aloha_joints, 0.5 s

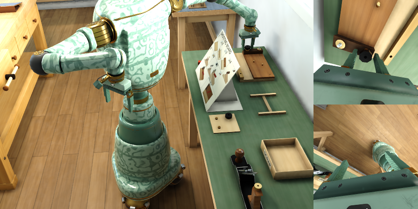R joints 111 86 -99 128 -124 118 -96, 329 -380 298, -1 0 -100, -99 -15 1, 110. L joints 29 87 -68 52 135 -65 -63, 237 741 71, 0 0 -100, -60 -80 0, 48. Torso joints 388. Base. Camera 1286 -1091 1157, -58 56 -59, 72 70 -4
[0.513, 1.515, -1.182, 0.908, 2.355, -1.126, -1.104, 0.44, 1.941, 1.502, -1.729, 2.237, -2.159, 2.053, -1.677, 1.00, 0.388, 0.000, 0.000, 0.000]

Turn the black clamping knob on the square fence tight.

[0.519, 1.508, -1.180, 0.897, 2.355, -1.136, -0.063, 0.44, 1.941, 1.502, -1.729, 2.237, -2.159, 2.053, -1.677, 1.00, 0.388, 0.000, 0.000, 0.000]
